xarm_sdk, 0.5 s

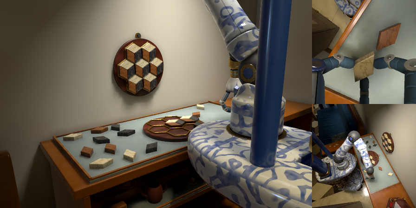R 324 -252 58, 0 0 -100, 99 13 0, 38, tips 0 -27 133, 23 14 133, -23 14 133. Base. Camera -343 622 374, 79 -55 -25, -58 -82 -3
arm.set_servo_cartesian([323.6, -251.5, 57.8, 179.9, 0.3, 97.6])
arm.set_gripper_position(226)
arm.move_thumb(0.0, -27.1, 133.0)
arm.move_index(22.9, 13.7, 132.6)
arm.move_middle(-22.9, 14.1, 132.6)
base.move(0.0, 0.0, 0.0)

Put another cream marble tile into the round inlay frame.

arm.set_servo_cartesian([349.3, -144.7, 65.7, 179.8, 0.0, 94.1])
arm.set_gripper_position(135)
arm.move_thumb(0.0, -23.9, 131.5)
arm.move_index(18.9, 10.7, 130.6)
arm.move_middle(-17.9, 10.1, 130.6)
base.move(0.1, 0.0, 0.0)
